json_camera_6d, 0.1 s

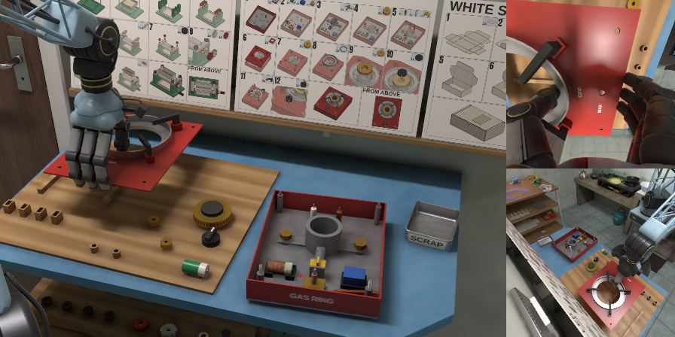R -305 -9 1351, 0 85 52, -30 50 -81, 105, tips 0 -65 176, 30 63 178, 0 63 178, -30 63 178. Camera 857, 0 -84 -55
{"arm": {"position": [-0.305, -0.009, 1.351], "rotation": [0.955, 0.157, -0.253, -0.298, 0.499, -0.814], "gripper": 0.105, "thumb": [0.000, -0.065, 0.176], "index": [0.030, 0.063, 0.178], "middle": [0.000, 0.063, 0.178], "ring": [-0.030, 0.063, 0.178]}}

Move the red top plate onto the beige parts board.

{"arm": {"position": [-0.356, -0.025, 1.377], "rotation": [0.952, 0.165, -0.258, -0.306, 0.519, -0.798], "gripper": 0.090, "thumb": [0.000, -0.015, 0.167], "index": [0.030, 0.033, 0.176], "middle": [0.000, 0.036, 0.177], "ring": [-0.030, 0.033, 0.176]}}
